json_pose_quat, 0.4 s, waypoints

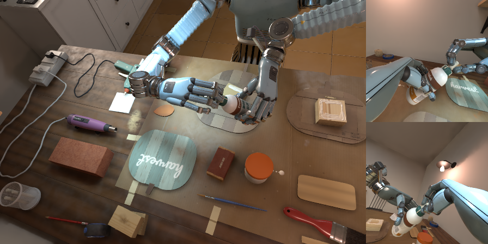R 664 -62 244, -17 76 -63, 29 65 70, 8, tips 17 74 126, 25 97 126, 7 99 127, -11 93 122, -28 96 106. L 639 5 176, 24 -67 -71, -94 -34 0, 57, tips 16 -51 129, 24 -123 128, 6 -124 127, -11 -124 122, -27 -121 106. Camera 1020 49 774, -42 -29 -86, -31 94 -16
{"right": {"position": [0.664, -0.062, 0.244], "rotation": [0.141, -0.099, -0.898, -0.405], "gripper": 0.008, "thumb": [0.017, 0.074, 0.126], "index": [0.025, 0.097, 0.126], "middle": [0.007, 0.099, 0.127], "ring": [-0.011, 0.093, 0.122], "little": [-0.028, 0.096, 0.106]}, "left": {"position": [0.639, 0.005, 0.176], "rotation": [0.219, 0.757, -0.529, 0.315], "gripper": 0.057, "thumb": [0.016, -0.051, 0.129], "index": [0.024, -0.123, 0.128], "middle": [0.006, -0.124, 0.127], "ring": [-0.011, -0.124, 0.122], "little": [-0.027, -0.121, 0.106]}}

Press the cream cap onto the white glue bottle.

{"right": {"position": [0.662, -0.057, 0.238], "rotation": [0.141, -0.099, -0.900, -0.401], "gripper": 0.000, "thumb": [0.018, 0.084, 0.122], "index": [0.024, 0.089, 0.124], "middle": [0.006, 0.092, 0.123], "ring": [-0.011, 0.093, 0.123]}, "left": {"position": [0.639, 0.005, 0.177], "rotation": [0.220, 0.759, -0.527, 0.312], "gripper": 0.042, "thumb": [0.016, -0.061, 0.128], "index": [0.024, -0.114, 0.127], "middle": [0.006, -0.118, 0.126], "ring": [-0.011, -0.122, 0.122], "little": [-0.027, -0.122, 0.106]}}
